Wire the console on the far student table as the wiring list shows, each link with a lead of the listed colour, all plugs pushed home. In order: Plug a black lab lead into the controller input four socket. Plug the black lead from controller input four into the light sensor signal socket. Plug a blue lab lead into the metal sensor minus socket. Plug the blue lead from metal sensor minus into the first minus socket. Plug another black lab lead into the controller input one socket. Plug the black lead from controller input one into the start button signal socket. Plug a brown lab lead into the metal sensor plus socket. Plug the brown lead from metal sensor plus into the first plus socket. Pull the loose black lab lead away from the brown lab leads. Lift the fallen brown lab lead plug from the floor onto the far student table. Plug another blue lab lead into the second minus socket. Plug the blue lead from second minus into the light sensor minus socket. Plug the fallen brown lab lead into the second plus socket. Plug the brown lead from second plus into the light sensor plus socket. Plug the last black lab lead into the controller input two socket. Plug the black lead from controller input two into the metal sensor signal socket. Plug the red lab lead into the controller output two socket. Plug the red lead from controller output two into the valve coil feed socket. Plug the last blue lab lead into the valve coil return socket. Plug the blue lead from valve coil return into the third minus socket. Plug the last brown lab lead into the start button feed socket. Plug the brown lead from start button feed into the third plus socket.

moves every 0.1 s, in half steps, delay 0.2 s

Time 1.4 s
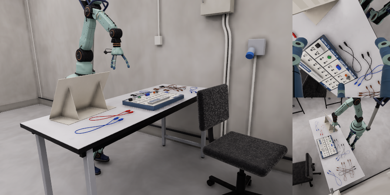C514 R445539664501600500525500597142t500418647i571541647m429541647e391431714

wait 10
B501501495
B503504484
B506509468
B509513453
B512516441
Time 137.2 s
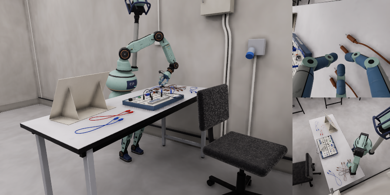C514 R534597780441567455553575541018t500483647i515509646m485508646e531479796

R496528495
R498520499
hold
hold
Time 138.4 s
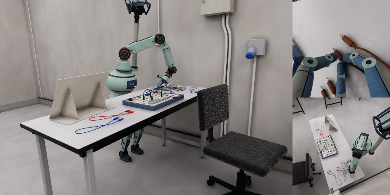C514 R530606778441567455553574541008t500483647i509504645m491504645e534485795

Ri490501496
hold
Ri491500495
Ri491499495
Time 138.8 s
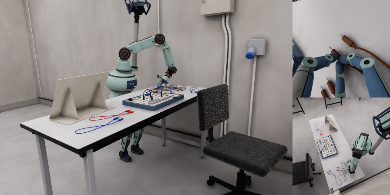C514 R530606778441567455553574541005t500483647i507501643m493501642e534485795

Rm510499495
hold
hold
R500496500
R500492500
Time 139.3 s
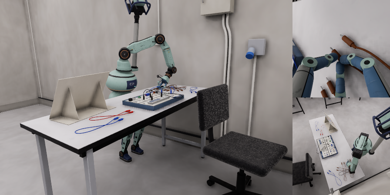C514 R530606778441567455553574541005t500483647i507502643m493502643e534485795

R500482500
R501472498502500501500
R502446492511498506500
R502420483521496511500
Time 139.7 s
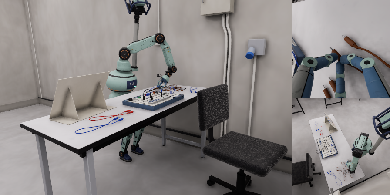C514 R530604778441567455553574542005t500483647i507502643m493502643e533484795

R501406476535494516500
R502404470545492517500
R503406459552494513500
R505414446553498510500
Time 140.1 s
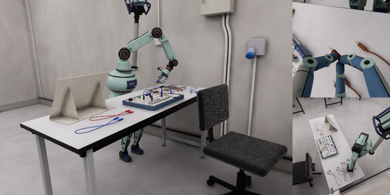C514 R531589775438570464547570555005t500483647i507502643m493502643e527470789

R507434427555500504500
R509454410556504500500
R508474398556504496500
R507490395557502491500
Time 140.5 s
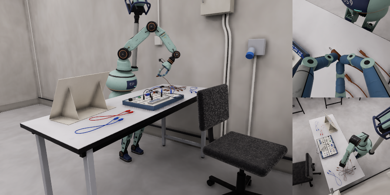C514 R532570761435576496542540581005t500483647i507502643m493502643e516458774

R507500395554500483500
R507502395554498474500
R506502397551494468500
R505502399545490462500
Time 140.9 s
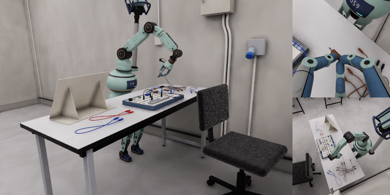C514 R533567739443577529545499589005t500483647i507502643m493502643e512462754

R504502403540488458500
R504502407536486453500
R504504410530484452500
R505508412527482449500
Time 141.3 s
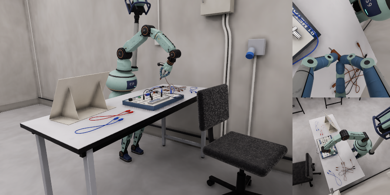C514 R535567718463577551531458585005t500483647i507502643m493502643e506470737

R504520419524482449500
R503536425519482451500
R502558449513486466500
R502572474506494485500
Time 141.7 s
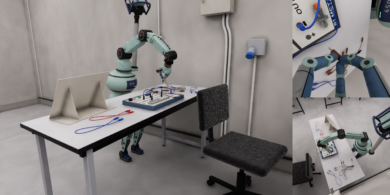C514 R536570700484576563500436577005t500483647i507502643m493502643e500480723

R502568492501498494500
R501552498
R500530500
hold
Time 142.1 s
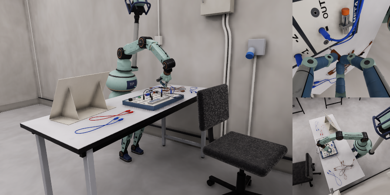C514 R537583694490575566488434574005t500483647i507502643m493502643e499495716

hold
hold
hold
hold
